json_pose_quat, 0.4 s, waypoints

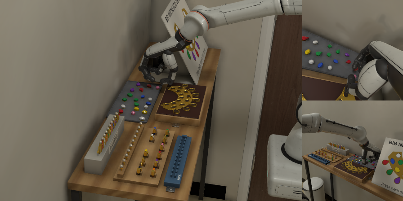R 611 -72 894, 0 1 -100, 96 -28 0, 8, tips 25 46 155, 25 88 157, 9 61 105, -14 57 94, -31 56 84. Base. Camera 338 1573 1685, 16 -87 -46, -98 -19 4
{"arm": {"position": [0.611, -0.072, 0.894], "rotation": [0.005, -0.800, -0.600, -0.003], "gripper": 0.008, "thumb": [0.025, 0.046, 0.155], "index": [0.025, 0.088, 0.157], "middle": [0.009, 0.061, 0.105], "ring": [-0.014, 0.057, 0.094], "little": [-0.031, 0.056, 0.084]}, "base": [0.000, 0.000, 0.000]}

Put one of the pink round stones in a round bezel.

{"arm": {"position": [0.603, -0.080, 0.894], "rotation": [0.000, -0.912, -0.411, 0.003], "thumb": [0.024, 0.045, 0.154], "index": [0.025, 0.088, 0.156], "middle": [0.009, 0.062, 0.106], "little": [-0.030, 0.056, 0.084]}}
